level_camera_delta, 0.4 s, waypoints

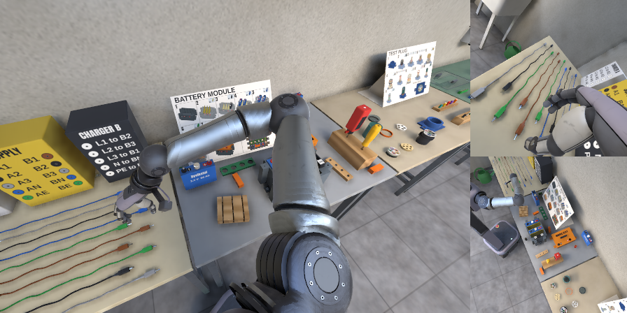R -256 480 215, 0 100 0, -95 0 -31, 50, tips 12 8 105, 20 71 105, 5 71 105, -9 33 55. Base. Head -48 49. Camera 643, 0 75 66, 100 0 0

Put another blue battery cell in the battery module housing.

R548503590500573500501t500500500i500500500m500500500r500501500 B500500500 E501500
